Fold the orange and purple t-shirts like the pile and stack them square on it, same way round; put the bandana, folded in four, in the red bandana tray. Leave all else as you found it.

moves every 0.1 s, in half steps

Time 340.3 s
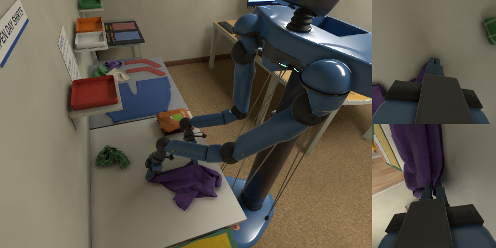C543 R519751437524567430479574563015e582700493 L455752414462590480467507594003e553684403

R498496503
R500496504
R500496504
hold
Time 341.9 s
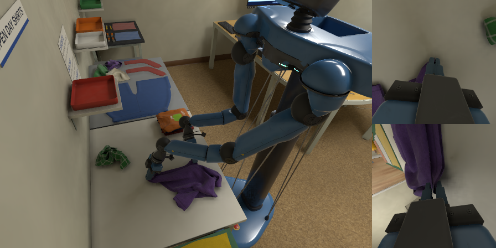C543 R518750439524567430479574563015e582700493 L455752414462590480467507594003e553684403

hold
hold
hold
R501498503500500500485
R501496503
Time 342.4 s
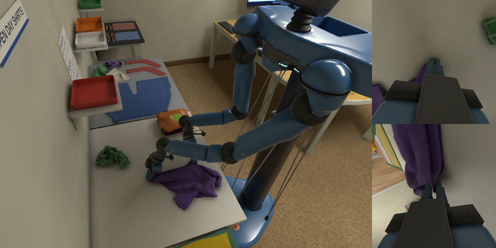C543 R518749439524567430478574563015e582700493 L455752414462590480467507594003e553684403

hold
hold
R500500500
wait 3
R503482490 L502480492503500502500
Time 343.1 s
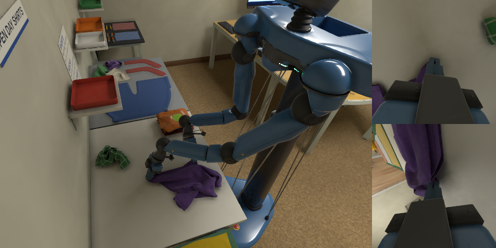C543 R518749439524567430479574563003e582700493 L455752414462590480467507594003e553684403

R506462481499502502500 L504458481510502503500
R511444472 L506440473513504505500
R515434465499502502500 L507430467515504506500
R515430460496502503500 L506426464517502507500
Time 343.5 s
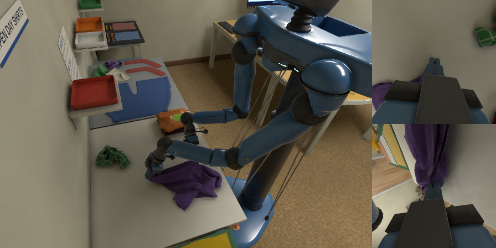C543 R520738433522567429478574564003e585699494 L457740408459590489469497595003e559689398

R514430462 L506426464517502507500
R512428463497500501500 L506426464515504506500
R513428461496502503500 L506426464515504506500
R514430459495502502500 L507426463517504507500
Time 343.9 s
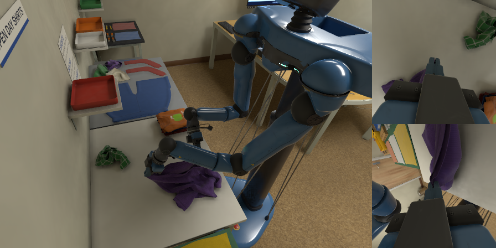C543 R523722425520566428478575562003e584699497 L458723400454589501472484595003e562691392

R515430460 L508426461517504507500
R514428462496500500500 L508428461517504507500
R513428461495500502500 L508428461517504507500
R514430459493500501500 L508426461516504509500
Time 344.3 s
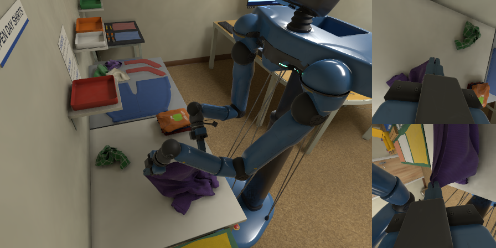C543 R526707416519564426478577560003e579700496 L460707392449585514476471593003e562691386

R514430459493500501500 L509428459514504508500
R514428459493502501500 L510428458516504509500
R514428459491502500500 L510428458516502509500
R514428459491500500500 L510428458516502509500
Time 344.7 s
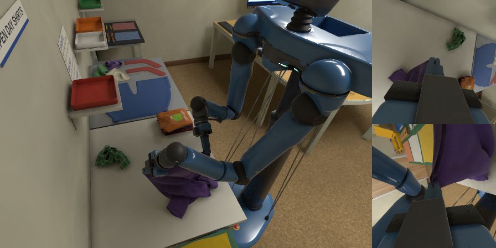C543 R529691407518560422478580556003e572700492 L462691383444579525481459589003e560689380

R514428459491500500500 L510428458516504509500
R515428458491500500500 L511430456515504511500
R515430458491500500500 L512430454515502511500
R515430458491500500500 L515430453515502511500
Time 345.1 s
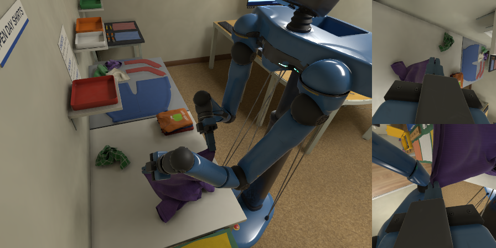C543 R532675398518555418478583551003e562700484 L465676373439572535486448584003e557686372

R516430456491500500500 L515430453515504511500
R517430454491500500500 L515432453513504510500
R517432454491502500500 L514432451512502511500
R518432453492502498500 L514432451514502512500
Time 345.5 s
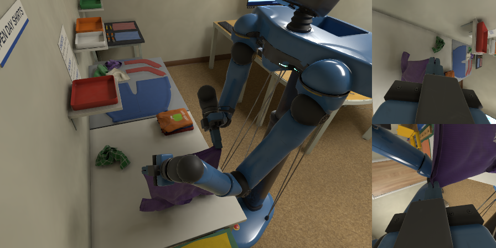C543 R535660388518550415479586546003e554697472 L468660362435563543493439579003e554682362

R519432453494500499500 L517432450514502512500
R519434453493500501500 L518434448512502511500
R518436453491500500500 L517436450511502513500
R516444459493500501500 L515446458510500510500
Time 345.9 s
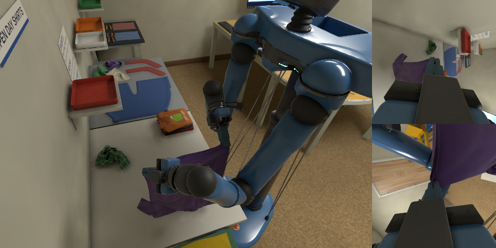C543 R539646377518545413479588542003e547691457 L471646351430552549500431573003e553677352

R512458470496500500500 L511458467507500508500
R508476486 L505476482504500505500
R504492497498500499500
hold
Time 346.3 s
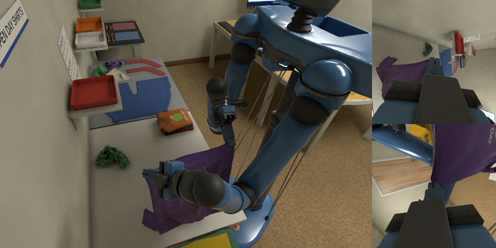C543 R541640373518544412480589540003e546688451 L473640346429548551502428570003e553674348

hold
hold
R500500500
hold
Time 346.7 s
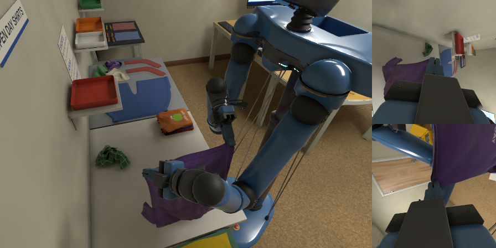C543 R541640373518543412480589540003e546688451 L473640346429548551502429570003e553675348

hold
hold
hold
hold
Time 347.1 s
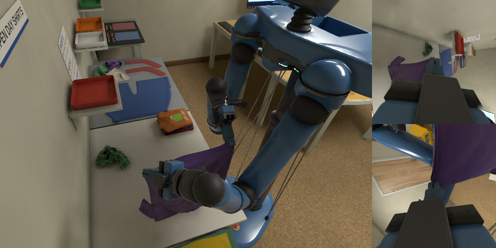C543 R541640373518543412480589540003e546688451 L473640346429548551502429570003e553675348

hold
hold
hold
hold
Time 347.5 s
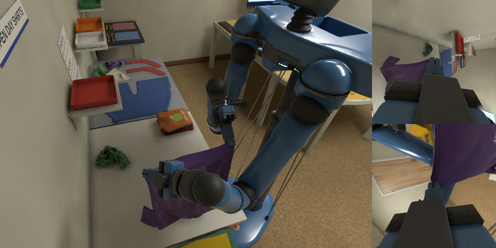C543 R541640373518543412480589540003e546688451 L473640346429548551502429570003e553675348

hold
hold
hold
hold
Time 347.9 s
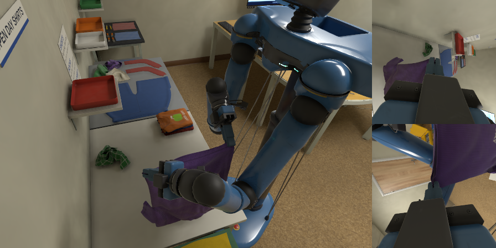C543 R541640373518543412480589540003e546688451 L473640346429548551502429570003e553675348

hold
hold
hold
hold
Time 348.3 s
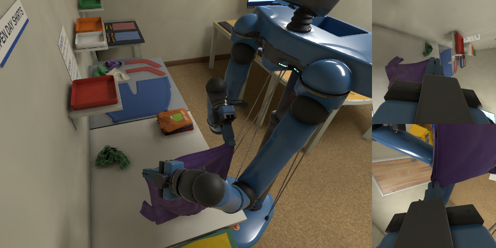C543 R541640373518543412480589540003e546688451 L473640346429548551502429570003e553675348

hold
hold
hold
hold
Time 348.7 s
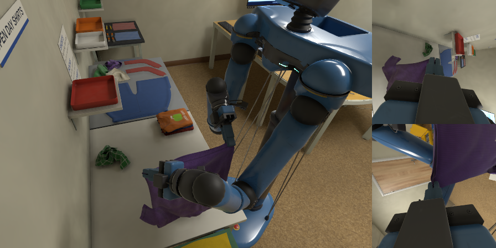C543 R541640373518543412480589540003e546688451 L473640346429548551502429570003e553675348

hold
hold
hold
hold
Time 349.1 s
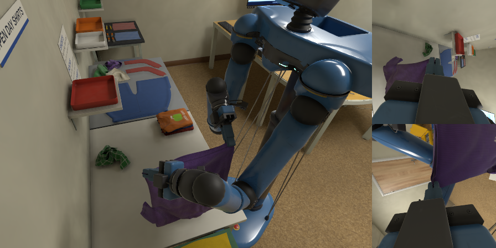C543 R541640373518543412480589540003e546688451 L473640346429548551502429570003e553675348

hold
hold
hold
hold
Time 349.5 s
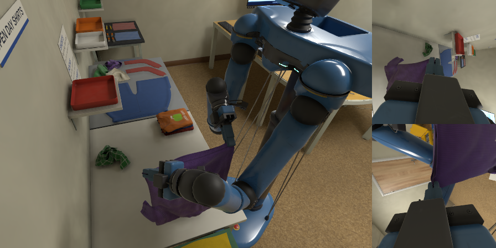C543 R541640373518543412480589540003e546688451 L473640346429548551502429570003e553675348

hold
hold
hold
hold
